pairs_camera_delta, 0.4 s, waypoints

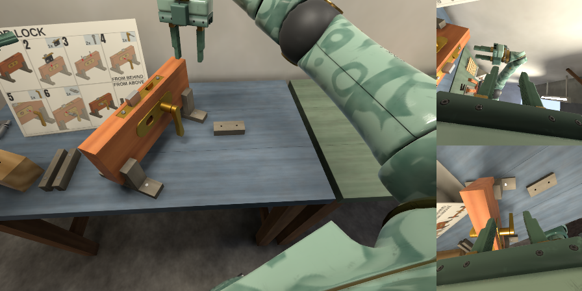R -74 -230 501, -4 68 73, 97 20 -14, 48. L -338 -185 296, 71 -57 42, -1 -60 -80, 38. Base. Camera 495, 0 -60 -80

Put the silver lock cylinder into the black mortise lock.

R: position x=-1 y=-1 z=+0 | L: position x=-1 y=+0 z=+1 | base forward=+9 left=+9 turn_left=+0.7
